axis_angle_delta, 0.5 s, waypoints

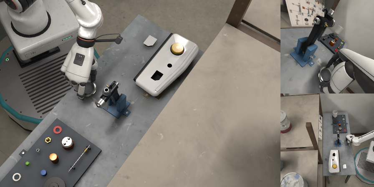R 482 64 21, 4 2 -100, 61 -79 1, 43, tips 21 22 176, 21 110 178, 9 62 96, -14 58 86, -31 58 78. Camera 1078 -128 1198, -36 27 -89, 51 86 5

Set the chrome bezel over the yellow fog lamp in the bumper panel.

position: -0.6 6.8 4.3; rotation: -0.38 -0.26 -0.89 1.1; gripper: 2.7; thumb: 0.0 0.5 0.0; index: 0.0 -0.3 0.0; middle: 0.0 0.0 0.0; ring: 0.0 0.0 0.0; little: 0.1 0.0 -0.1
